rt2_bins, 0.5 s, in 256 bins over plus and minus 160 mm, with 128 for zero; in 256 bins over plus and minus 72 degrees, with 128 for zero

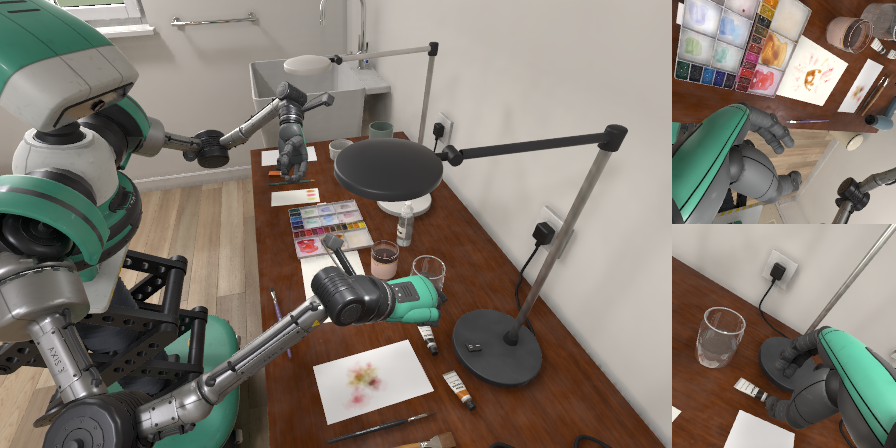R 659 -334 126, 24 20 -95, 96 5 26, 32, tips 15 23 124, 24 70 126, 6 70 125, -10 40 66, -22 39 60. L 492 54 215, -40 -92 -2, -22 8 97, 28, tips 15 -25 124, 24 -68 125, 7 -68 125, -10 -40 66, -21 -39 59. Camera 456 -689 654, 15 76 -64, 98 -21 -3

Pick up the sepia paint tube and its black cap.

0 161 124 82 112 151 111 170 128 128 128 128 128 128 128 128 128 128 128 128 128 128 128 128 128 128 128 128 128 181 128 128 128 128 128 128 128 128 128 128 128 128 128 128 128
